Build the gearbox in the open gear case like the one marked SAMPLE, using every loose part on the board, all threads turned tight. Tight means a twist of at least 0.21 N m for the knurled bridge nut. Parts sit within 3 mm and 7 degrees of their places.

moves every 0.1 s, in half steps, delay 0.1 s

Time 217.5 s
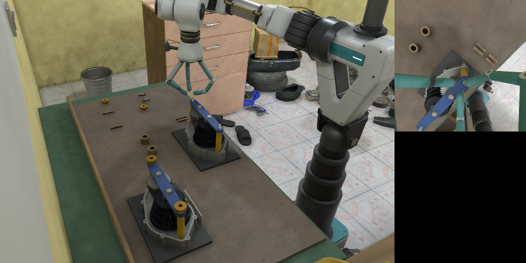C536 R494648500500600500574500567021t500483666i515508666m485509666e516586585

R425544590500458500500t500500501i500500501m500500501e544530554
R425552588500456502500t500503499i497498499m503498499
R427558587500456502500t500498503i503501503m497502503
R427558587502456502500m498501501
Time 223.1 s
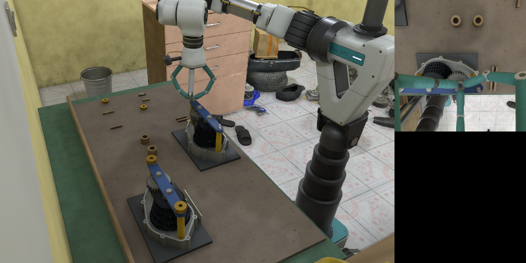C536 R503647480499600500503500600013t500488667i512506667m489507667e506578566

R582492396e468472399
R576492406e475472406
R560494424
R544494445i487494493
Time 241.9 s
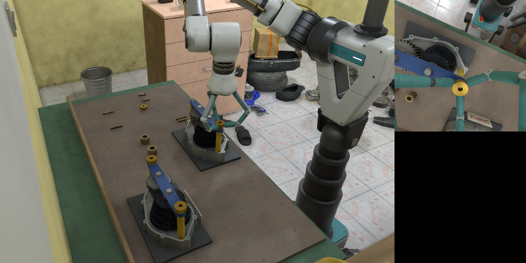C536 R521653458500600500536500407022t500482666i516508666m485509666e505556541

Rt500506497i491498496m507495496
Rt500504498i493498497m505496497
R500498496500498500500t500501499i497499499m502499499
R500498494500492500500t500499500i501500500m499500500
R500498494500474500500t500499500i501501500m499501500
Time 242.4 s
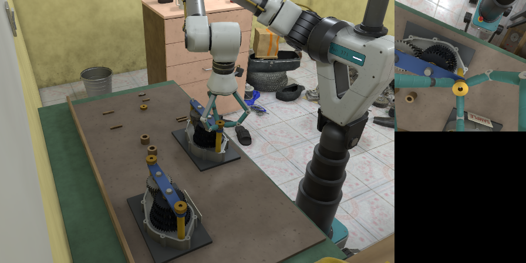C536 R521653457500600500537500407023t500481666i516508667m485509666e505556541

R502498494500450500500t500498500i501501500m498501500
R502498496500416500500i501501500e494518504
R504498498502390500500
R504498500502372500500i500500499
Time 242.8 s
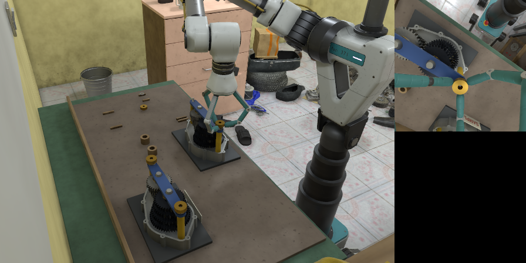C536 R521653457500600500565500424028t500479666i519510667m483510667e504558541

R504498500500366500500i500500499
R502498500500364500500e491526511
R502498500500362500500
R502498500500362502500i499499499
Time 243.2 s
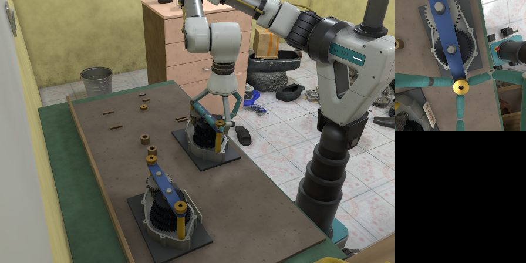C536 R521653457500600500600500491029t500479666i519511667m483510667e502563541

R502498498500362502500e493522508
R502498498500364500500
R504498500500364500500i499498500
R504498498500364500500
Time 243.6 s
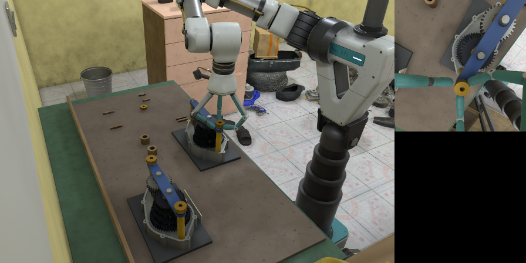C536 R521653457500600500576500565029t500479666i519511666m483510667e501566542

R502500500500362500500e495520510
R502498500500362500500
R502498500500362500500i499500500
R502498498500362500500i500501500m501501499
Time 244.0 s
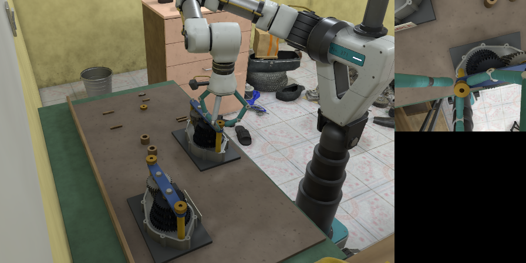C536 R521653457500600500506500600029t500479666i519509666m482510667e500570542

R502498498500362500500e493524508
R502498498500364500500m502501499
R502498498500364500500m502500499e495518508
R502498500500362500500m503500499
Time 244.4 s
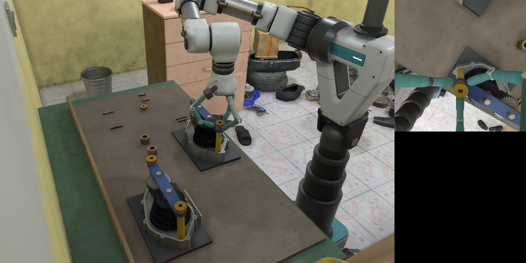C536 R521653457500600500432500574030t500479666i518510666m481511667e499573542

R502498500500362500500e497516508
R502498498500362500500m503499499
R502498498500364500500
R502498498500364500500e498514504
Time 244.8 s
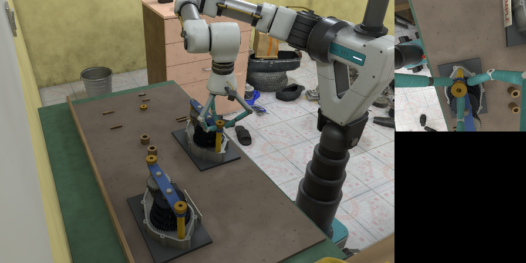C536 R521653457500600500400500502029t500479666i519510666m482511666e499576542

R504498498500362500500
R504498500500362500500
R502498498500362500500t500501500e498514504
R502498500500364500500m500499500
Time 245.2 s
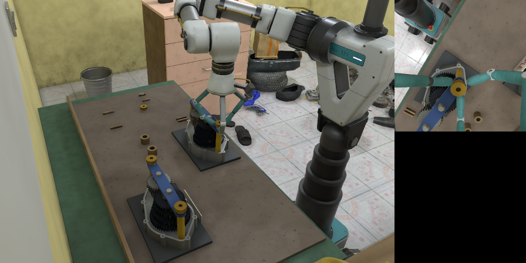C536 R521653457501600500429500430029t500478667i519510666m484510666e498578542

R502498498500370500500t500502499m499500500
R502498498500408500500m499500501
R502498498500450500500
Rt500502499
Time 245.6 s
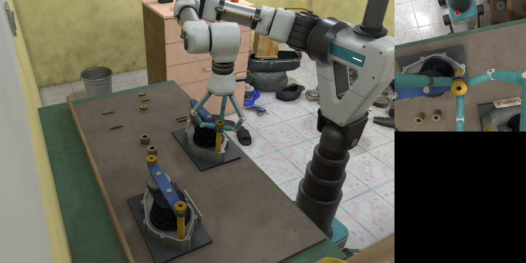C536 R521653457501600500488500401029t500479666i519510666m483510666e498580542

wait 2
Rt500502499
Rt500499501i497499501m502499501
R502498498500502500500t500501500i497499500m502499500
R502498498500516500500t500505498i494497497m506496497
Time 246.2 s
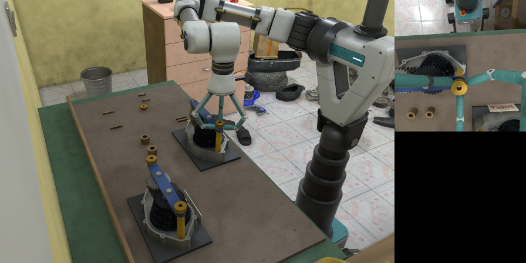C536 R521653457501600500492500400027t500478667i517510667m484510667e498580542

R502498498500536500500t500509495i491495494m509495494
R502498498500566500500i492496496m507496496e504492506
R504496498500598500500t500508496i492496496m507496497
R504496498500622500500m506496497
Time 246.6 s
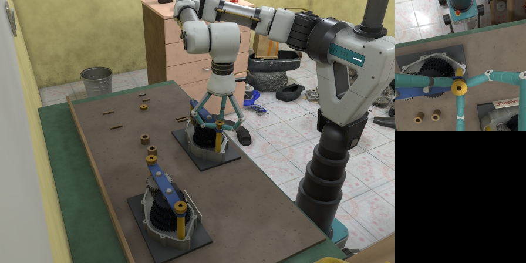C536 R521654457501600500468500405022t500480666i515508665m487508665e498579542

R504496498502634500500e504486504
R504496496502636500500m507495496
R504496496502638500500
R504496496500638500500e505482508
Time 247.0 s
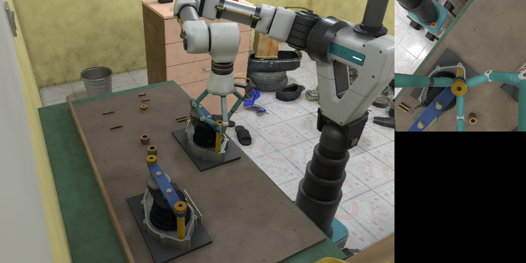C536 R521654457501600500411501454022t500480666i514509665m486508665e498577542

R504496496500638500500
R504496494500638502500
R504496494500638500500
R504496494500638500500e506484504
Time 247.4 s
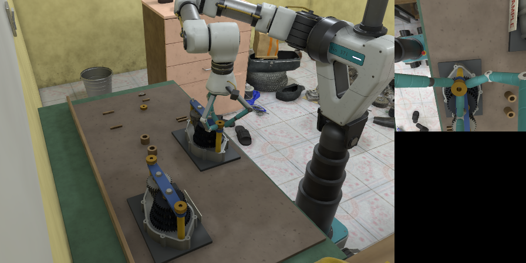C536 R521654458500600500405501531022t500481665i513509665m485508665e499575543

R502496494500638500500i495495497m509495495
R502496494502638500500
R503496492502638500500e504484502
R503496492500640500500e506482500
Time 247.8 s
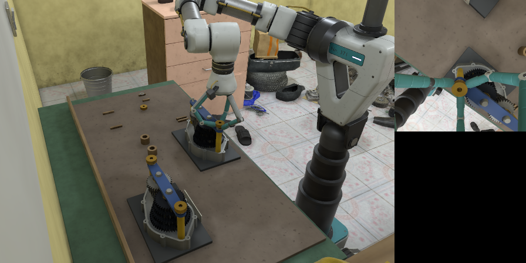C536 R521654458500600499456501590022t500482665i514510666m485510666e500572543

R502496494500640500500e508478503
R502494494500638500500t500504498i494494496m509492495
R500496494502638500500i493494496
R500496494502638500500
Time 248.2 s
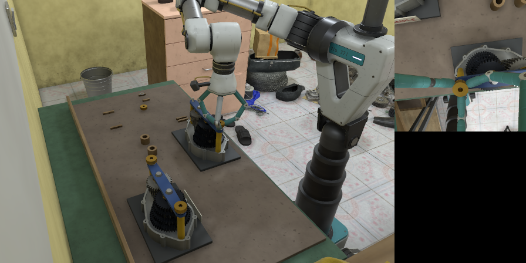C536 R521654457500600499535501594022t500482665i515510666m486510665e501568542

R500496494502638500500e506480498
R500496494500638500500
R500494494500638500500
R500496494500638500500i491494495e508480501
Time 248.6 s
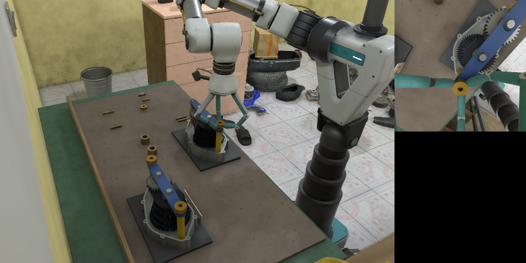C536 R522654457500600500591500540022t500482665i516510666m487510665e502565542

R498496496502638500500m507493495
R498494496500640500500e512472501
R498496496500640500500i490495495m506493496
R500496496500638500500
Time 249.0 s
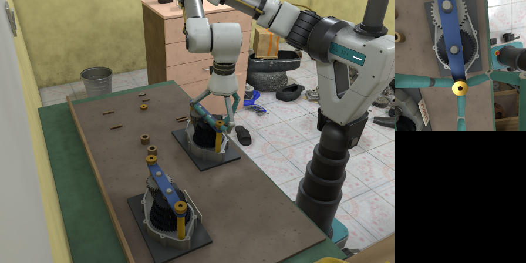C536 R522654457500600500593500462022t500481665i516509666m488510665e503560541

R500494496500638498500e512474501
R500496498500614498500
R500494498500572500500
hold
